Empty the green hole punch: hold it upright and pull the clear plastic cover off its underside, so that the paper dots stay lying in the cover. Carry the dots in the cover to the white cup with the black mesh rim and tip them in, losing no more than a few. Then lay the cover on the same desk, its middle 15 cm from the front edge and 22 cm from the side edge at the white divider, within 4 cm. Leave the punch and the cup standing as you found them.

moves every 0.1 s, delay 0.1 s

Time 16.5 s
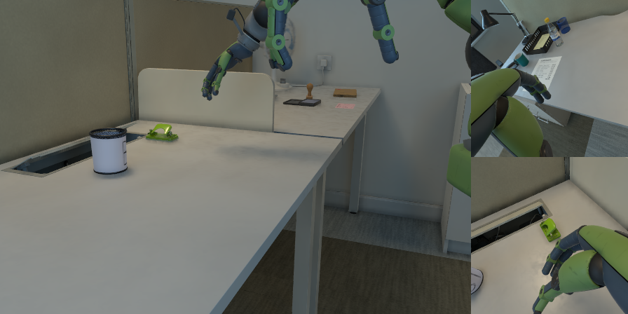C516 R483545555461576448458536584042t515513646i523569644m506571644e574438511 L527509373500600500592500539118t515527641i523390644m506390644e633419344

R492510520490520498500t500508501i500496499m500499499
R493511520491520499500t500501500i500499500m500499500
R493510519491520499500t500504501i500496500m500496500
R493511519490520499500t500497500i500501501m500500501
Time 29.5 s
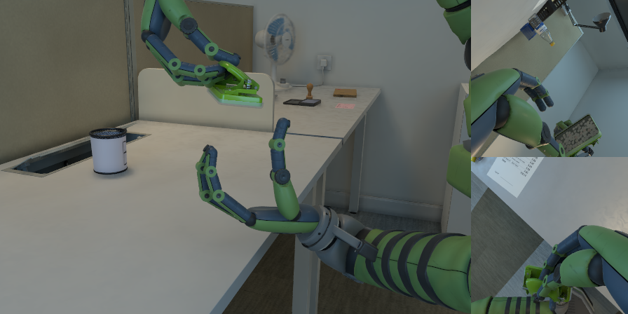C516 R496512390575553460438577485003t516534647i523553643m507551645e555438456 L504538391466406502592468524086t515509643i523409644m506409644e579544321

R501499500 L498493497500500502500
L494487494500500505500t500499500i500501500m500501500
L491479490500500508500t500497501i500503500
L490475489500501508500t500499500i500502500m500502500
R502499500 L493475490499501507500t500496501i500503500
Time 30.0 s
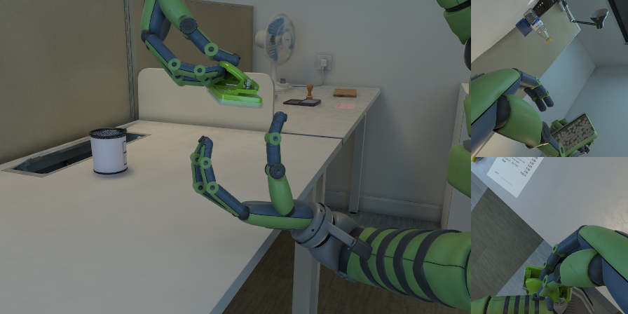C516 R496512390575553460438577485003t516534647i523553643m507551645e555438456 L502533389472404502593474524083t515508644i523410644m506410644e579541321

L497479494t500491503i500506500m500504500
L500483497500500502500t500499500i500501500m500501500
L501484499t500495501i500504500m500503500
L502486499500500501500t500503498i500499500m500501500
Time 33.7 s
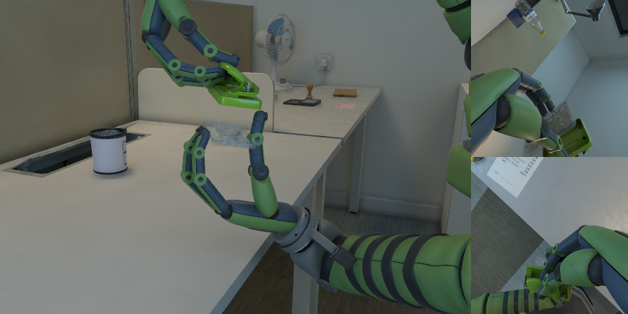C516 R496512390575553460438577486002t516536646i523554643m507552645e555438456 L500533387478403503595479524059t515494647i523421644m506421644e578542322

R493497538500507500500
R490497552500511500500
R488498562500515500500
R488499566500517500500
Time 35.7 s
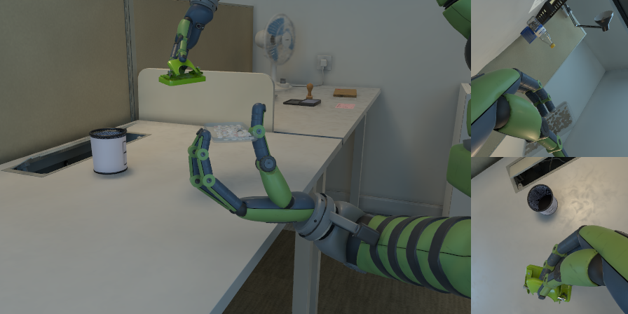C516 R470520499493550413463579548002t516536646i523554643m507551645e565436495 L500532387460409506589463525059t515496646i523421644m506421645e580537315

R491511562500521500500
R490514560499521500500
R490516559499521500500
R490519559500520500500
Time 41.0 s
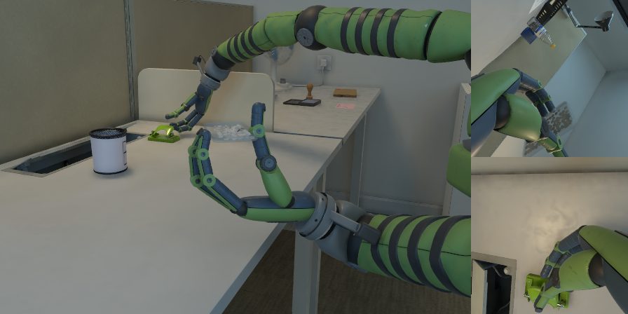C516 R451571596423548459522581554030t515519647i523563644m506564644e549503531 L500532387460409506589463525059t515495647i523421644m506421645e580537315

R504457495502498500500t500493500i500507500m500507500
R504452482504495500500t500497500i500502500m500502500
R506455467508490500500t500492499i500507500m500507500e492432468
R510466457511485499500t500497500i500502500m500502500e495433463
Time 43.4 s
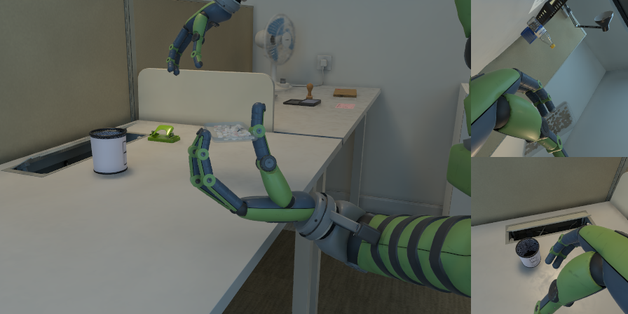C516 R473522500474587457433516573085t515491643i523591644m506591644e587421486 L500532387460409506589463525059t515495647i523421644m506421645e580537315

R511493455508486504500
R511494455508486504500
R511495455508486503500
R512495452508486504500
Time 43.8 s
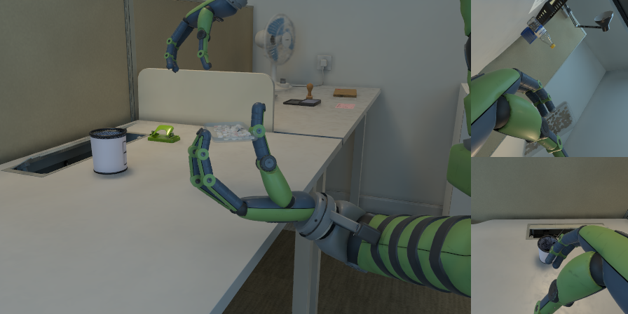C516 R477521484477590462421505561085t515491643i523591644m506591644e592418482 L500532387460409506589463525059t515495647i523421644m506421645e580537315

R513496447508485505500
R515497442509483506500
R515498439510482506500
R516498438510482506500
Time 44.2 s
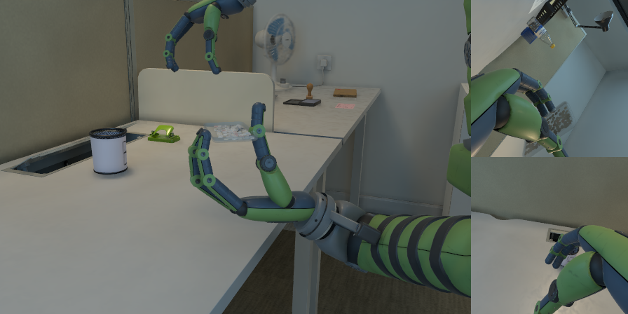C516 R481520465478592468411494544085t515491643i523591644m506591644e595415471 L500532387460409506589463525059t515495647i523421644m506421645e580537315

R516499438509481506500
R516499438509481506500
R516500439509481506500
R516500438510482507500
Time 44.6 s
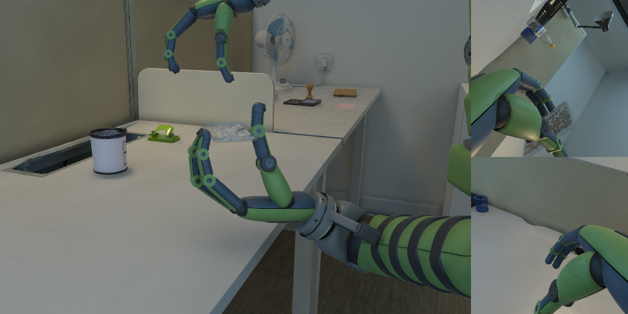C516 R486520443478594474404483521085t515491643i523591644m506591644e599414458 L500532387460409506589463525059t515495647i523421644m506421645e580537315

R516499439509482507500
R516499438509482507500
R515500440509482506500e511505464
R514500445509483506500e510506466
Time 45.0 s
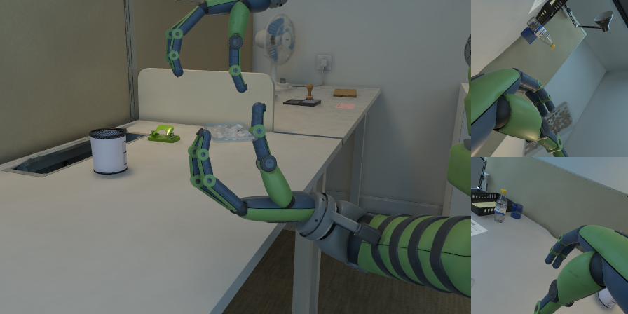C516 R491520421475595481404473496085t515491643i523591644m506591644e604415444 L500532387460409506589463525059t515495647i523421644m506421645e580537315

R511500457507487505500e508505475
R508499472504491503500e504503484
R505499486e501502492
Re499501498
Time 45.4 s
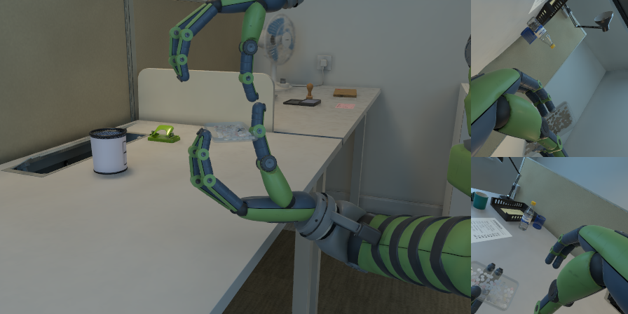C516 R495520406472595484407469479085t515491643i523591644m506591644e606416437 L500532387460409506589463525059t515495647i523421644m506421645e580537315

R501499499 L501499500
R501499500
hold
hold
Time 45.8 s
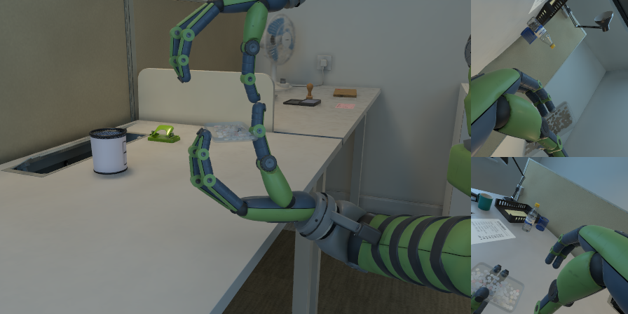C516 R495520406472595484407469478085t515491643i523591644m506591644e606417437 L500532387460409506589463525059t515495647i523421644m506421645e580537315

hold
R501499501
R501500502 Lt500484502m500508499
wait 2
R501499500
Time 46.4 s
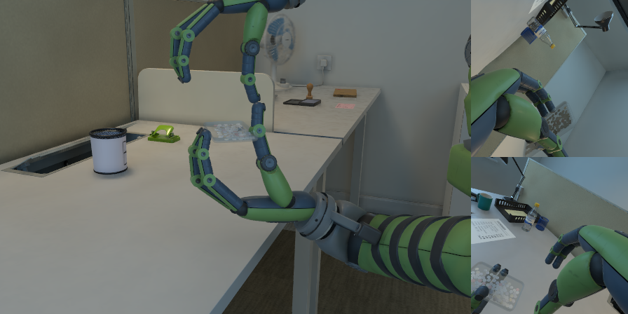C516 R495521406472595484407469479085t515491643i523591644m506591644e606417437 L500532387460409506589463525059t515495647i523421644m506421645e580537315

hold
hold
R503504496
R504509491
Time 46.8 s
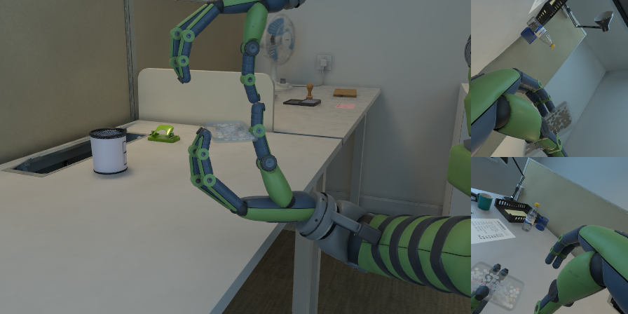C516 R495521406472595484407469479085t515491643i523591644m506591644e606417436 L500532387460409506589463525059t515495647i523421644m506421645e580537315

R507517484501501500500t500502501i500498500m500499500
R507520481t500500499i500499500
R507520483t500501500i500498500
R505516487t500506502i500495500m500497500
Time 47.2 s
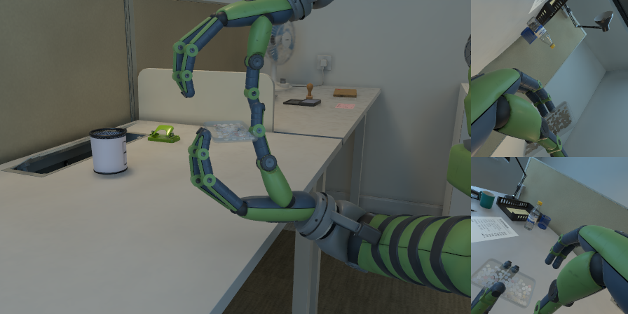C516 R497527400472595485407470479084t515491643i523590644m506590644e606420425 L500532386460409506589463525059t515495647i523421644m506421645e580537315

R504514490500500499500t500503501i500498500m500498500
R503512491t500502501i500499500
R502510493t500496498m500499500
R501508495t500499499
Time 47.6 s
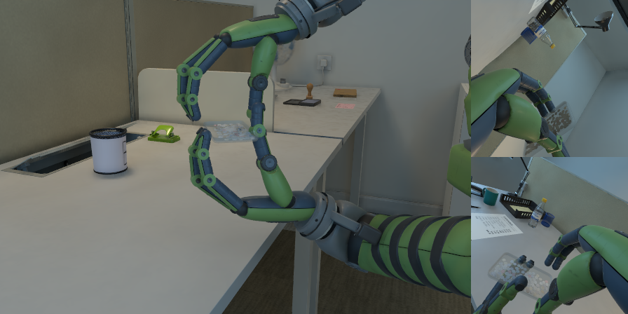C516 R498532397473595485407471479078t515495645i523587644m506588644e605423420 L500532387460409506589463525059t515495647i523421644m506421645e580537315

R501505497
Rt500503501i500497500m500498500
Rt500508502i500493499m500496499
Rt500501500i500501500m500500499 Lt502484501
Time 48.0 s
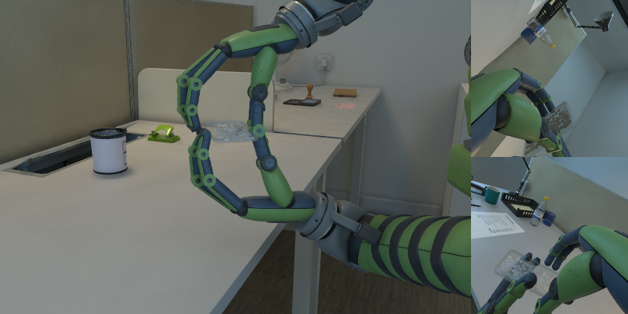C516 R498534395473595485407471479076t515494644i523585644m506586644e605424418 L500532386460409506589463525059t515495647i523421644m506421645e580537315

Rt500503500i500497500m500496500
Rt500503500i500495500m500495500
Rt500505501i500495500m500495500
Rt500501500i500495500m500495500 Lt501485502i499514498
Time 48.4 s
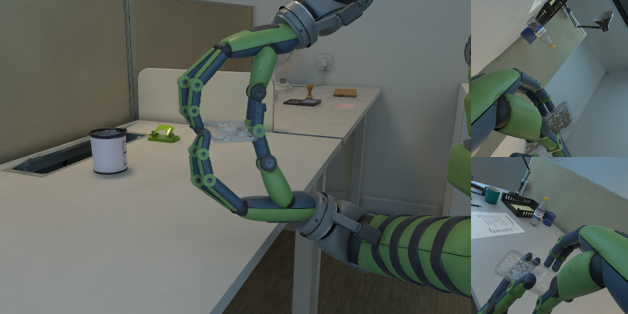C516 R498534395473595485407471479066t515499645i523581644m506581643e605424418 L500532386460409506589463525060t515496646i523421644m506421645e580537315

R501499500t500502501i500498500m500499500
Rt500509502i499494499m500498500 Lt501486502m499507498
Rt500516503i499491498m500497499 Lt500487501i499513497
Rt500517503i499489498m500495499
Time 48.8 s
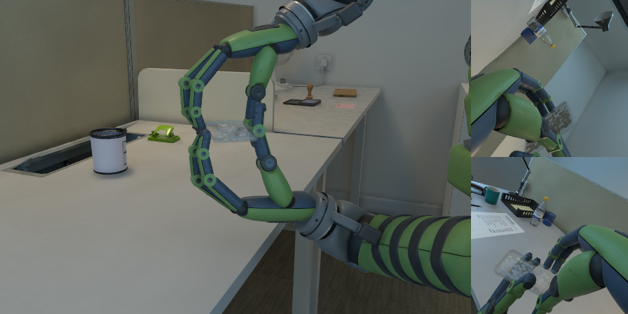C516 R498534395473595485407471479063t515502646i523579644m506580644e605424418 L500532386460409506589463525059t515495647i523421645m506421645e580537315

Rt501516502i499488498m500494499 Lm500507498
Ri499487498 L501499500500500500500
Rm500493499 Lt501487502i499512498
hold
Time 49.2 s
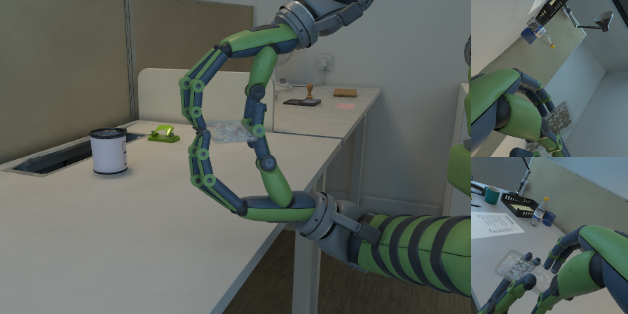C516 R498534395473595485407470479060t515504646i523580644m506580644e605424418 L500532386460409506589462525061t515497646i523421644m506421645e580537315

Lm500506498
hold
hold
Lt501491501i499509498m500505499
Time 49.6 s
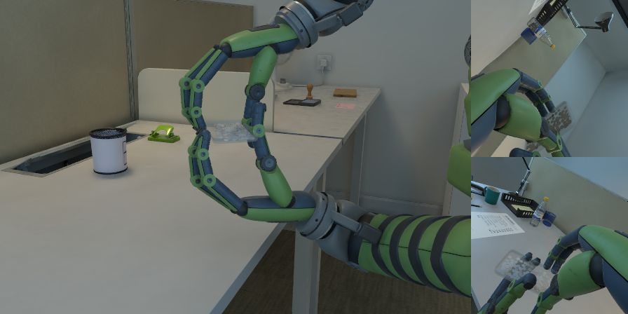C516 R498534395473595485407470479060t515504646i523579644m506579644e605424418 L500532386460409506589462525061t515496646i523421644m506421645e580537315

Lt500497501i500503500m500502500
Lt500501500i500499500m500499500
Lt500501500i500499500m500499500
Lt500501500i500498500m500498500
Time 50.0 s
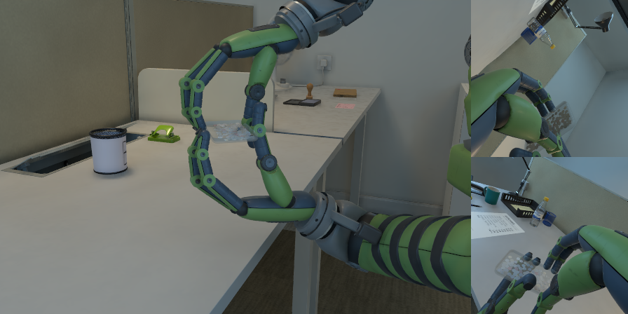C516 R498534395473595485407471479060t515504646i523580644m506579644e605424418 L500532386460409506589462525064t515498646i523419645m506419645e580537315

Lt500502500i500498500m500498500
Lt500503500i500497500m500497500
Li500498500
Lt500503499i500497500m500496499
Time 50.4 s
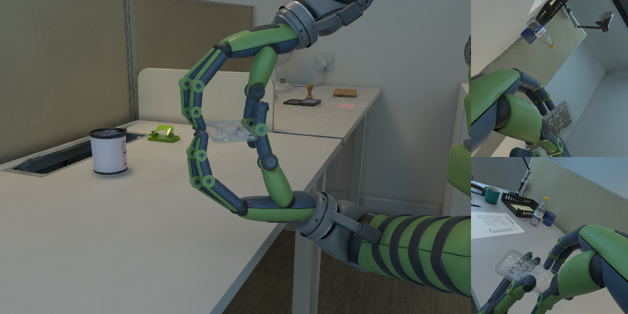C516 R498534395473595485407471479060t515504646i523580644m506580644e605424418 L500532386460409506589462525070t514501646i523416645m506416645e580537315

Lt500504499i500497500m500496499
Lt501504498i500496499
Lt501506498i500495499m500496499
hold
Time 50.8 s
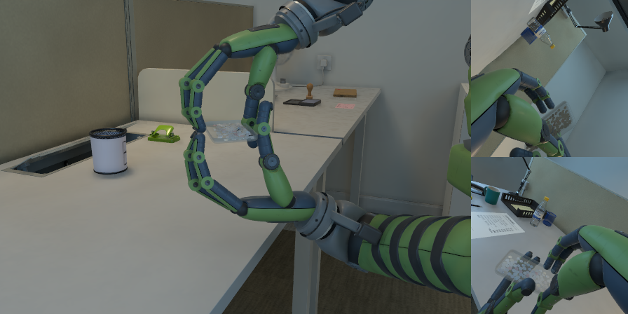C516 R498534395473595485407471479060t515504646i523580644m506580644e605424418 L500532386460409506589462525079t515506644i523412644m506412644e580537315

hold
L501500500t500502500i500499500m500498500
L501505499i500499500
L502512497t500502500i500498500m500498500
L502520494
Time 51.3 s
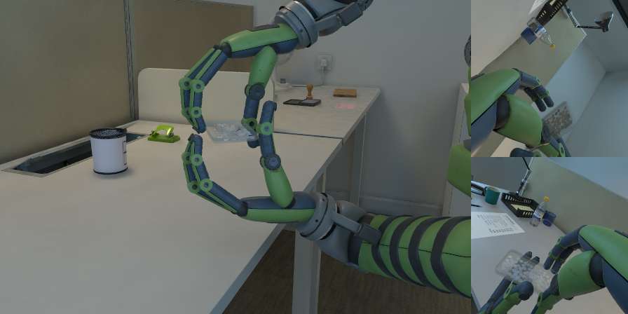C516 R498534395473595485407471479060t515504646i523580644m506580644e605424418 L500533386460409506589463525086t515510643i523409644m506409644e580538315

L504525490t500502499i500497500m500498500
Rt501513502 L507525484t500501500i500498500
R501499501500501500500 L510521475t500502501i500498500m500497500
R498499507500503500500 L515513463t500504501m500498500
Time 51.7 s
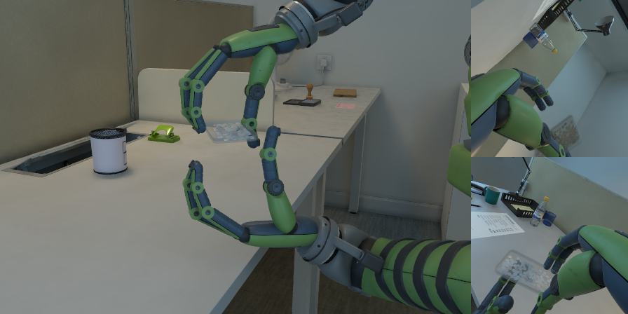C516 R498534395473595485407471479060t515505646i523580644m506579644e605424418 L501542382460409506589462525090t515511643i523406644m506407644e583542312

R494500516500505501500 L520507454t500503502i500497500m500497500
R488502530500510501500 L523503448t500499500i500498500
R483503542500513500500 L523502447t500502499i500497500m500498500
R479504549500516500500 L523502448t500502498e525486461
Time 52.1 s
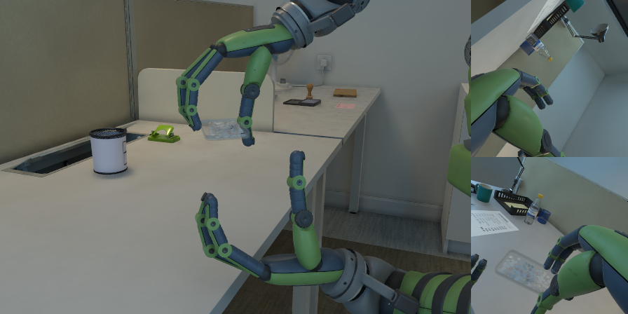C516 R495535402472595487405470487060t515505647i523579644m506579644e603425416 L508545365459409506589462525095t515514645i523404644m506404644e591540297

R477503552500517500500 L521501452t500501499m500499500
R477504552500517501500 L517501462
R477504552500517501500 L512500474t501498500
R477504552500517501500 L507500487t500502498
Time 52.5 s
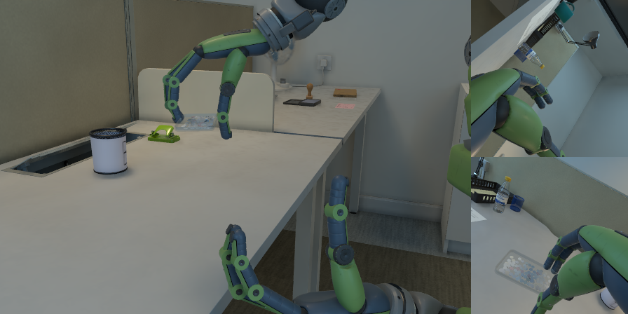C516 R486537421470595493405470507059t515505647i523579644m506579644e596428415 L515546349459409506589462525096t515513646i523402644m506403644e599535287

R477504553500517500500e475515491
R477505553500517500500e473516491
R477505552501517500500e471517493
R477505552501517501500
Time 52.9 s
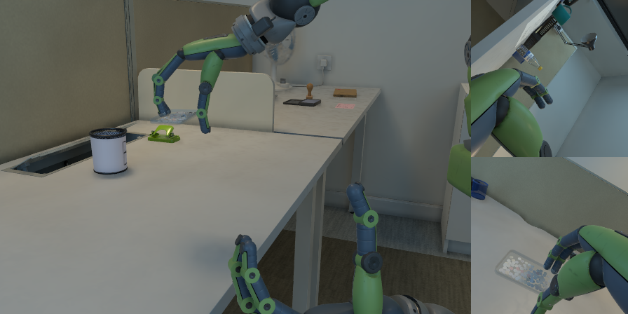C516 R477538440469595500408470527059t515505647i523579644m506579644e586433413 L516546346460409506589462525099t515516643i523402644m506403644e600535286

R478505552500517501500
R477505552500517501500
R477505552500517500500
R477505552501517500500
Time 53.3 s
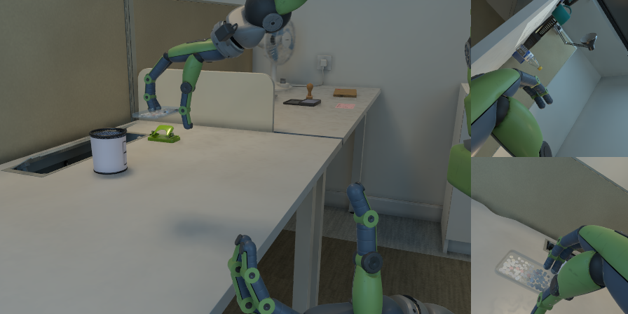C516 R469541460469595506416470546059t515505647i523579644m506579644e575439413 L516546346460409506589462525099t515516643i523402644m506403644e600535286

R477505552500517501500
R477505552500517501500
R477506552500517501500
R477506552501517501500t501511501i500488498m499494498
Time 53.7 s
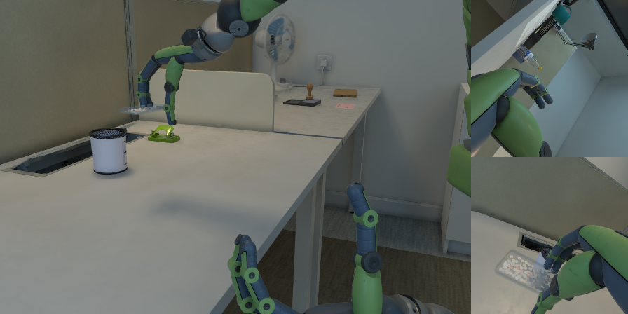C516 R460543479471595513428470563059t515505647i523579644m506579644e562447416 L516546347460409506589462525099t515516643i523402644m506403644e600535286

R477506552501517501500
R477506551501517500500
R478505549500516500500
R482504540500513501500
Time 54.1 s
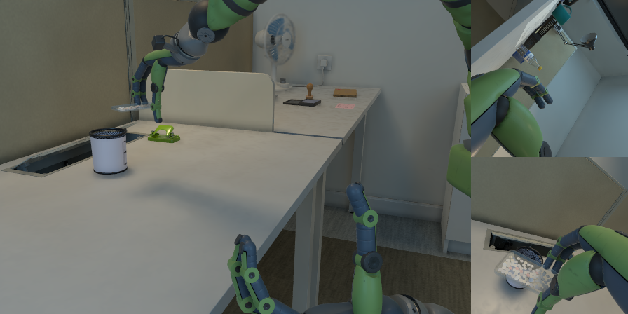C516 R451546498475595519443470576061t515504646i524579644m506579644e549458420 L516546347460409506589462525099t515516643i523402644m506403644e600535286

R488502529500509501500
R494501515
hold
hold
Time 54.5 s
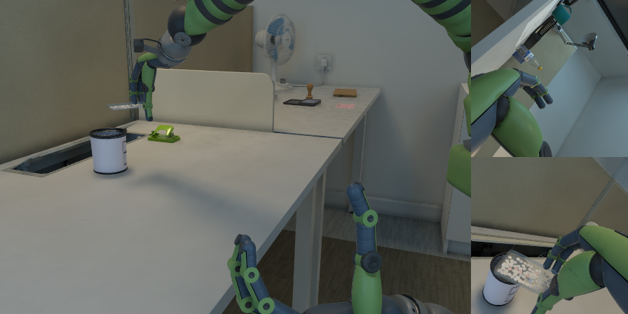C516 R447547508477595521452470582061t515504646i524579644m506579644e544463424 L516546347460409506589462525099t515516643i523402644m506403644e600535286

hold
hold
hold
R497499502498500502500
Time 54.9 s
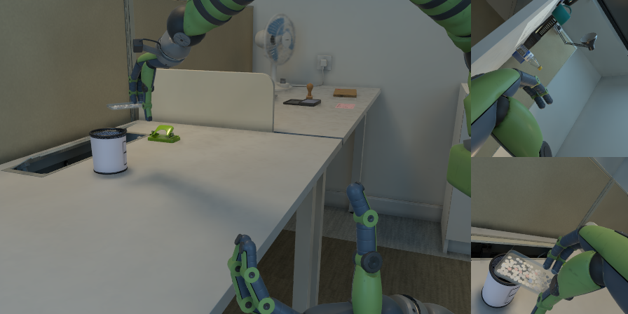C516 R447547508476595521452469582061t515504646i524579644m506579644e544463423 L516546347460409506589462525099t515516643i523402644m506403644e600535286

R492500503496501505500
R485501506492501510500
R478503507489500514500
R474503510487500516500
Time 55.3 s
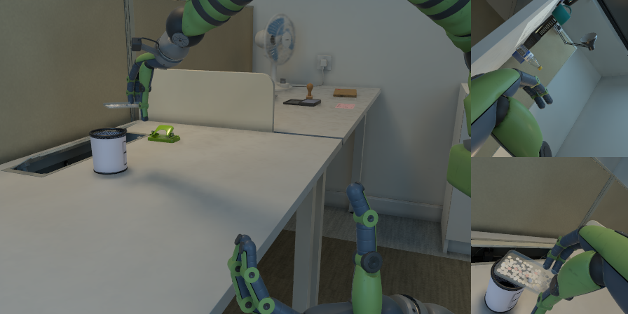C516 R442547509469594516454471584061t515504646i524579644m506579644e542462429 L516546347460409506589462525099t515516643i523402644m506403644e600535286

R473503510486500517500
R475503508485500518500
R479503505485500518500
R486503502485500518500
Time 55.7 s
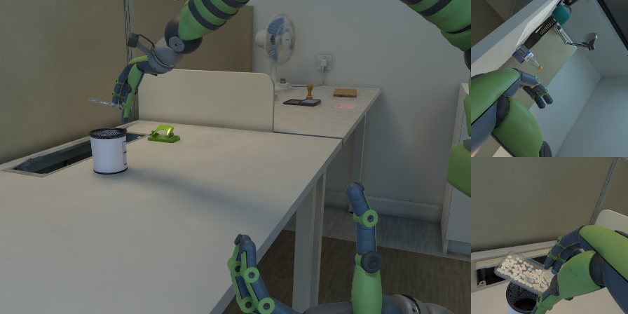C516 R431549511450587500460477589061t515504646i524579644m506579644e539459444 L516546347460409506589462525099t515516643i523402644m506403644e600535286

R491503499485500517500e499491538
R494503498485500517500e499493537
R494504497484500517500e499496538
R495504497484500517500e498499539
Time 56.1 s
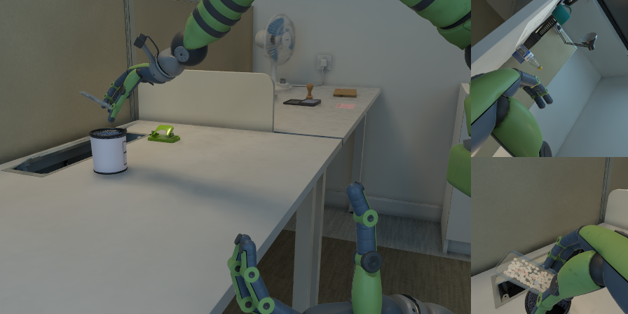C516 R426550510433573485464486592061t515504646i524579644m506579644e539456457 L516546347460409506589462525099t515516643i523402644m506403644e600535286

R496504498485500517500e498502538
R497502499485500517500e498505535
R498503499485499517500
R498502499485499517500
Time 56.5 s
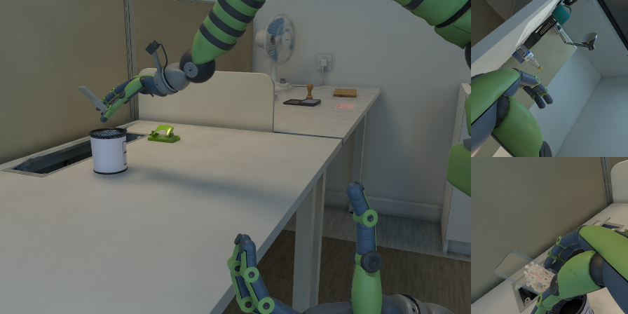C516 R424551509420553473466497594061t515504646i524579644m506579644e538458470 L516546347460409506589462525099t515516643i523402644m506403644e600535286

R499503499485499517500
R500502500484500517500
R502502501484500517500e493518519 L501499499
R503500502485500517500
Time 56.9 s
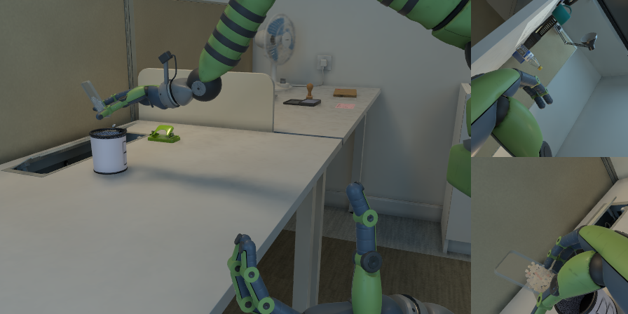C516 R422550508411529465466508594061t515504646i524579644m506579644e536463479 L516546347460409506589462525099t515516643i523402644m506403644e600535286

R504500502485500517500
R504499502485500517500i498488498m500495499
R504499502485500517500t500517502m500494499
R503498502485500517500 L501499500
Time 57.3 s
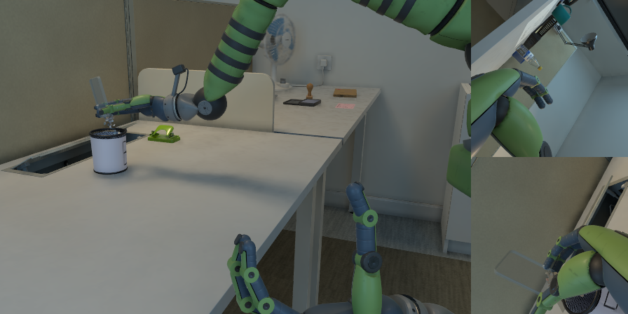C516 R423549509407503462463518591061t515504646i523579644m506579644e534470485 L516546347460409506589462525099t515516643i523402644m506403644e600535286

R503498501485499517500
R504497502485499517500
R504497502486500516500
R503497501489500513500
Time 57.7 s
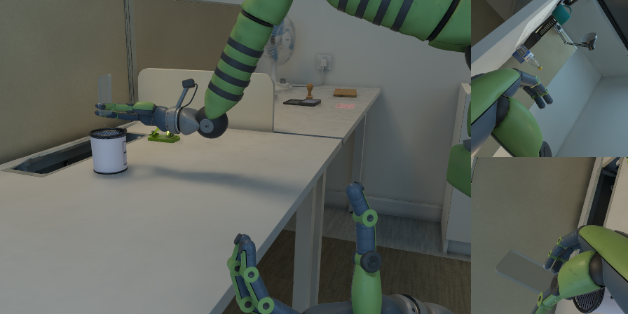C516 R424548509410476463458526587059t514505646i523580644m506580644e532478490 L516546347460409506589462525099t515516643i523402644m506403644e600535286

R502498500492500510500e495515501
hold
hold
hold
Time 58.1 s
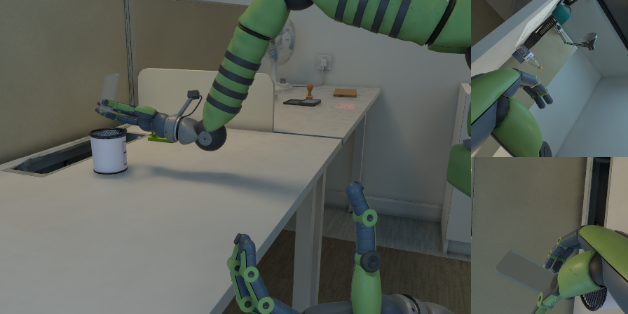C516 R425547510413463466455529584059t514505646i523580644m506580644e530482490 L516546347460409506589462525099t515516643i523402644m506403644e600535286

Rt502515502i500487498m500493498
hold
R501498499
hold
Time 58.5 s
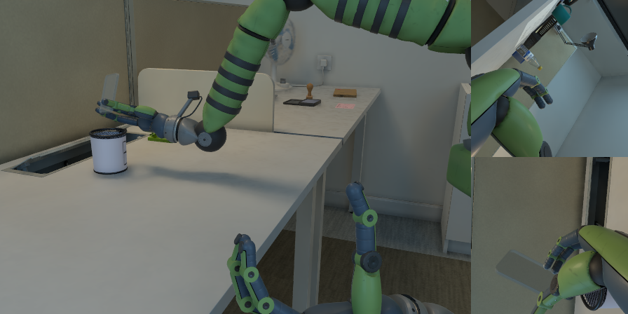C516 R425547510413463466455529584059t515506647i523580644m506580644e530482490 L516546347460409506589462525099t515516643i523402644m506403644e600535286

hold
R501498499
R501497499500500499500
R502495499502500497500
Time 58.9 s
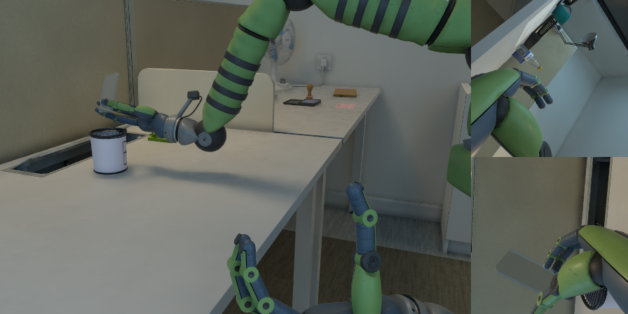C516 R425546510413463466455529584059t515506647i523580644m506580644e530481490 L516546347460409506589462525099t515516643i523402644m506403644e600535286

R502491499506501494500
R502487499510501490500
R502484498513501486500
R503483498514501484500
